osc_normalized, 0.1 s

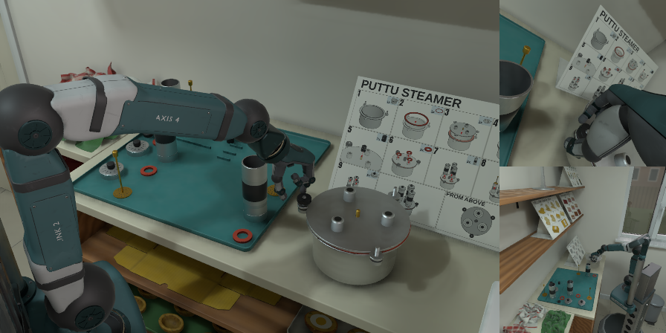R 507 58 138, 0 0 -100, 100 9 0, 18, tips 18 25 124, 15 71 125, 6 44 74. Base. Camera 60 -690 781, 35 75 -56, 90 -43 -2

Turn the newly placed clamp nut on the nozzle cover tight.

[0.017, -0.030, 0.002, -0.001, 0.001, -0.019, 0.59, 0.000, 0.000, 0.000, 0.000, 0.000, 0.000, 0.000, 0.000, 0.000, 0.000, 0.000, 0.000]
